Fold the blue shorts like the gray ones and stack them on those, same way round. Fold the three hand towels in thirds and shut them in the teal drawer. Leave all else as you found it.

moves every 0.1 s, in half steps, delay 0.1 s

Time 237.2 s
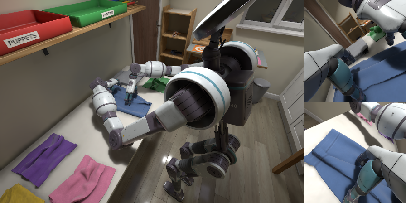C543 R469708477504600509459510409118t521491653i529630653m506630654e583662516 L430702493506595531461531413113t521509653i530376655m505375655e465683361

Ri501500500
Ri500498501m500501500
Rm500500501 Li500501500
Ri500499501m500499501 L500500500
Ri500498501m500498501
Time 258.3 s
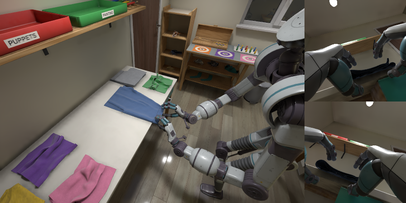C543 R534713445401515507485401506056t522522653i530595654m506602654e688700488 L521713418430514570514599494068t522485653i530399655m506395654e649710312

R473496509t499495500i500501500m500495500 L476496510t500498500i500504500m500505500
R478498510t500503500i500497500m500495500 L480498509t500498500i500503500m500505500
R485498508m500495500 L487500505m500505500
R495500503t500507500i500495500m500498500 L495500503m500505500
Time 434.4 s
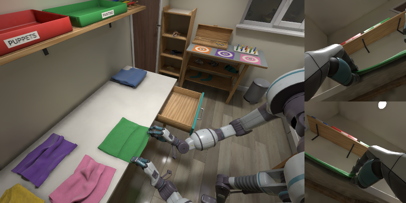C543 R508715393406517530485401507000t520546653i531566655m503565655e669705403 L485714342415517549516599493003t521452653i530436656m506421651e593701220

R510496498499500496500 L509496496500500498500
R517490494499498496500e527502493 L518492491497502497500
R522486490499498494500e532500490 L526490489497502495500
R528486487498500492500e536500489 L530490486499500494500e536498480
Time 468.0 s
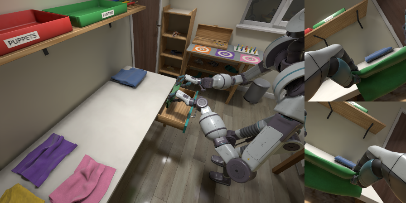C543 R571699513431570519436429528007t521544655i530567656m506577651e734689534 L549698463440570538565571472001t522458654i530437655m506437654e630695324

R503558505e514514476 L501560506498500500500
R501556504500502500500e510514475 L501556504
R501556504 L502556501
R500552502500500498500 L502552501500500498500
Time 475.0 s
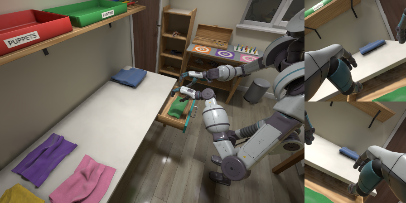C543 R582689509450586511421450535056t521520653i530596655m506597655e730676550 L560688459459586530579550465056t521480653i530404655m506404655e619689324

hold
hold
L500532508491498490500t500502500i500498500m500498500
L500562516484498479500t500501500i500499500m500499500
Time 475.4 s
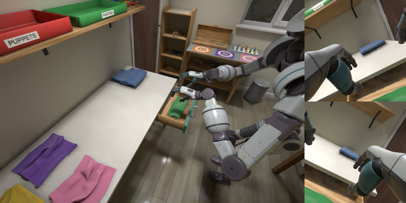C543 R582689509450586511421450535056t521520653i530596655m506597655e730676550 L560690459460588528580547464056t521480653i530403655m506403655e619689325

L499576521479498474500t500504500i500496500m500496500e481508546
L497570519479496472500t500501500i500499500m500499500e477504547
L498568517479496472500t500504500i500496500m500496500e480504551
L500564515479498474500t500501500i500499500m500499500e483504548
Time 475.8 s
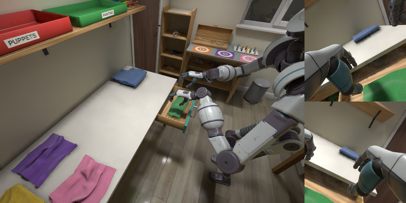C543 R582689509450586511421450535056t521520653i530596655m506597655e730676550 L560706462478597513588526461062t521483653i530401655m506400655e615691335

L499562511484500479500t500504500i500496500m500497500e490506535
L498558509490500484500t500501500i500499500m500499500e496506526
L498558507492500485500t500504500i500497500m500497500e501506518
L498556509494500485500t501501500i500499500m500499500e501504518
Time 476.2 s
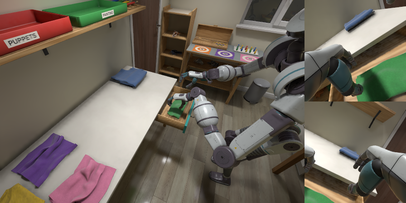C543 R582689509450586511421450535056t521520653i530596655m506597655e730676550 L561719464491599504591510459067t521485653i530398655m506398655e614692341

L498554507494500485500t501503500i500498500m500498500
L499548504495500487500
L499528502496500493500t500502500
L500510502
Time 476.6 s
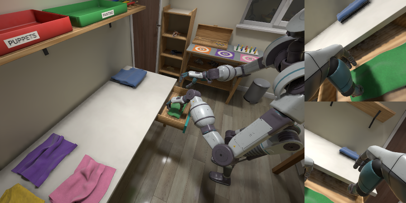C543 R582689509451586511421450535056t521520653i530596655m506597655e730676550 L561728465500600500591500459071t522488653i530396655m506396655e615693344

hold
L502500500
Lt500501500i500499500m500499500
L500506498
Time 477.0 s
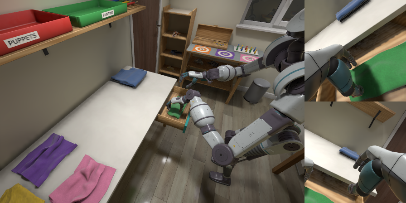C543 R582689509450586511421450535056t521520653i530596655m506597655e730676550 L561728465500600500591500459072t522488653i530396655m506396655e615693344

L500512498m500498500
L501514496t500501500i500499500
L501514496i500498500
L501514496t500502500m500499500
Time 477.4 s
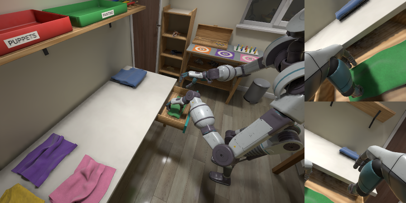C543 R582689509450586511421450535056t521520653i530596655m506597655e730676550 L561731464500600500591500459074t521489653i530395655m506394655e616693343

L501514498m500499500
hold
L500504500
hold
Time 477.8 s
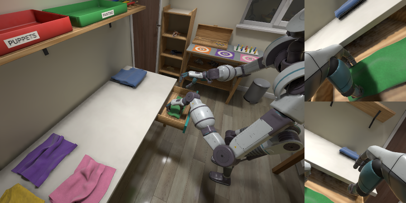C543 R582689509450586511421450535056t521520653i530596655m506597655e730676550 L561733464500600500591500459077t521491653i530394655m506394655e616694343

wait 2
L500502500
hold
L500504500
L500504500
L500506500
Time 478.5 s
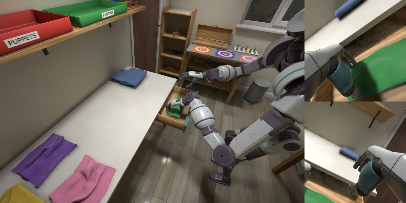C543 R582689509450586511421450535056t521520653i530596655m506597655e730676550 L561733464500600500591500459077t521491653i530394655m506394655e617694343

L500506500
L500506500
hold
L502504500
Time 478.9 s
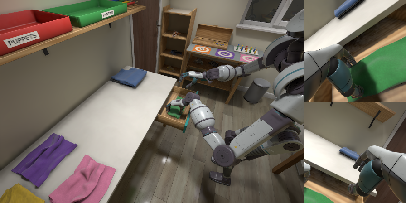C543 R582689509450586511421450535056t521520653i530596655m506597655e730676550 L561734464500600500591500459077t521491653i530394655m506394654e617694343

L502506500
L500504500
hold
L500504500500500498500
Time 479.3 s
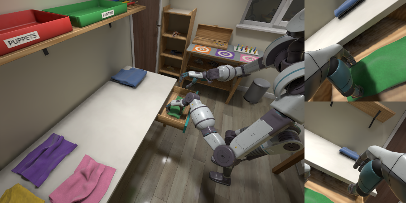C543 R582689509450586511421450535056t521520653i530596655m506597655e730676550 L561734464499600500591501459077t521491653i530393655m505393654e617694343

hold
hold
Li499500500m501499500
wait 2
L500502500
Li501500500
L500504500
Lt499503500i501498500m500498500
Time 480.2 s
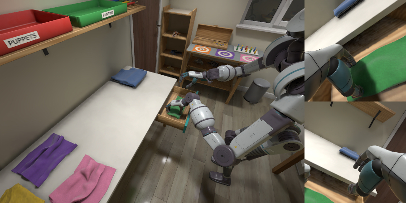C543 R582689509450586511421450535056t521520653i530596655m506597655e730676550 L561735464500600500591500459077t522490653i530393655m506393654e617694343

Lt499504500i500497500m499497500
Lt499505500
Li500498500m499498500
Lt500505500i500498500m500498500
